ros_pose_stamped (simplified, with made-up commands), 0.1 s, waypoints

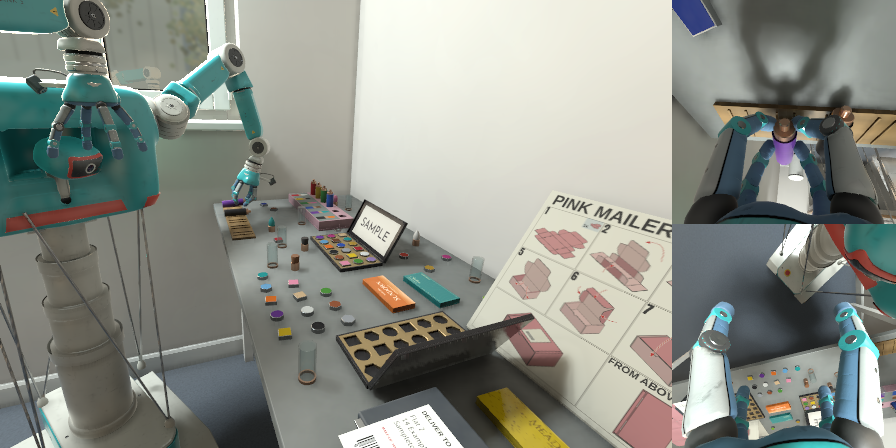R 289 26 306, 0 0 -100, 0 100 0, 126, tips 0 -73 123, 72 0 123, 0 72 123, -72 0 123. L -17 549 43, -23 -26 -94, 93 24 -29, 29, tips 0 20 122, 19 0 122, 0 -22 123, -24 0 123. Base. Camera 1032 -212 402, -58 74 -33, 78 63 4
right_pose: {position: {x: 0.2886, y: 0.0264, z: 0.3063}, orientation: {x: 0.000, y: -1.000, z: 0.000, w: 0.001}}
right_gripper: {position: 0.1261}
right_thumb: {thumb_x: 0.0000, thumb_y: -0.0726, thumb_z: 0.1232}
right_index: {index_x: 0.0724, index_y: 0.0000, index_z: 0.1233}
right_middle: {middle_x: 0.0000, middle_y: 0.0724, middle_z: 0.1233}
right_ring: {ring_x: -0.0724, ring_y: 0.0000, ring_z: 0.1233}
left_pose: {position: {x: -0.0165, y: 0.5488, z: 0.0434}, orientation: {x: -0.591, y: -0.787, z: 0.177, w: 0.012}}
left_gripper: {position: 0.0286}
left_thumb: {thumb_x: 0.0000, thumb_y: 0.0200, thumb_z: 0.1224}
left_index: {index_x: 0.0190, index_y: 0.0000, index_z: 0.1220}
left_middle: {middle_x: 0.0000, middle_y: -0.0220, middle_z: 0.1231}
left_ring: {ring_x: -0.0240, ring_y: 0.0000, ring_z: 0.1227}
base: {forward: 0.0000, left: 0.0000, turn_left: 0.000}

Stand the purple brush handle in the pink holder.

right_pose: {position: {x: 0.2886, y: 0.0254, z: 0.3065}, orientation: {x: 0.000, y: -1.000, z: 0.000, w: 0.000}}
left_pose: {position: {x: -0.0167, y: 0.5489, z: 0.0602}, orientation: {x: -0.594, y: -0.785, z: 0.175, w: 0.018}}
left_gripper: {position: 0.0138}
left_thumb: {thumb_x: 0.0000, thumb_y: 0.0069, thumb_z: 0.1162}
left_index: {index_x: 0.0006, index_y: 0.0000, index_z: 0.1123}
left_middle: {middle_x: -0.0010, middle_y: 0.0001, middle_z: 0.1119}
left_ring: {ring_x: -0.0030, ring_y: 0.0000, ring_z: 0.1129}
base: {forward: 0.0001, left: 0.0000, turn_left: 0.000}
